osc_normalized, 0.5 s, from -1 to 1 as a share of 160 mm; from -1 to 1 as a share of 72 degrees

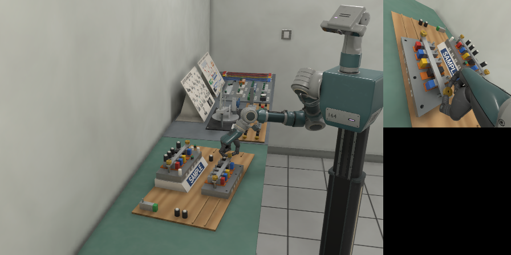R 151 -481 84, 2 1 -100, 89 -46 1, 10, tips 18 30 106, 18 65 108, 6 45 63, -10 42 56, -22 42 51. Base. Camera 1581 571 959, -69 -62 -38, -67 74 -1

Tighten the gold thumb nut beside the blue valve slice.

[0.005, 0.018, 0.002, 0.013, 0.012, -0.790, 1.00, 0.001, 0.006, -0.004, 0.003, -0.005, -0.006, 0.000, 0.000, 0.000, 0.000, 0.000, 0.000, 0.000, 0.000, 0.000, 0.000, -0.001, -0.001]
